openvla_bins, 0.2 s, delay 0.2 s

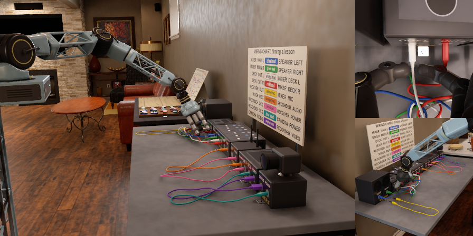R 130 68 1808, 47 88 8, 5 7 -100, 10, tips 0 -18 158, 30 116 164, 0 16 159, -30 121 160. Camera 469, -3 -98 -20

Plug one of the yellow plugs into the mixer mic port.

124 119 128 128 128 128 43 128 129 127 128 129 126 128 127 128 128 129 128
